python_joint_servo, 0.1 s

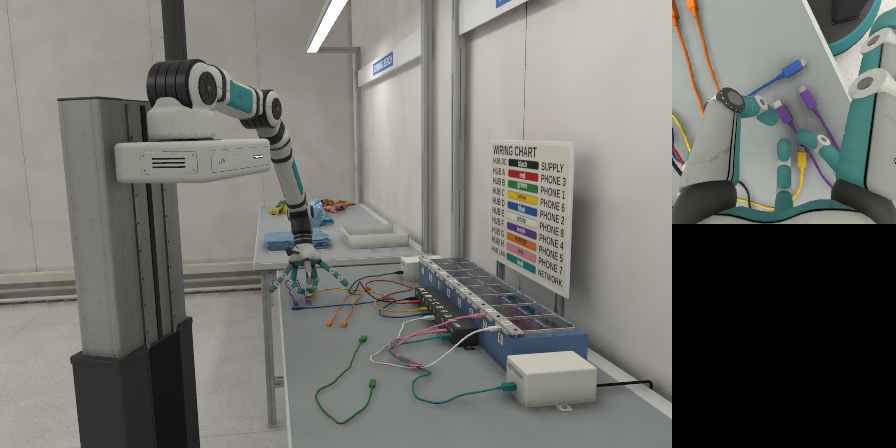R joints -87 88 58 -14 54 -20, 137 526 884, 18 -35 -92, -43 82 -39, 30, tips 0 -23 133, 112 -37 130, 14 19 133, -13 19 133, -112 -37 129. Torso joints 994. Base. Camera 694 -1077 1366, -27 95 -16, 96 27 -3
arm.servo_j([-1.517, 1.543, 1.011, -0.242, 0.949, -0.357])
arm.gripper.move(0.030)
arm.move_thumb(0.000, -0.023, 0.133)
arm.move_index(0.112, -0.037, 0.130)
arm.move_middle(0.014, 0.019, 0.133)
arm.move_ring(-0.013, 0.019, 0.133)
arm.move_little(-0.112, -0.037, 0.129)
torso.move(0.994)
base.move(0.000, 0.000, 0.000)

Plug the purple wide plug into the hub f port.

arm.servo_j([-1.512, 1.577, 0.989, -0.247, 0.935, -0.356])
arm.move_index(0.113, -0.037, 0.128)
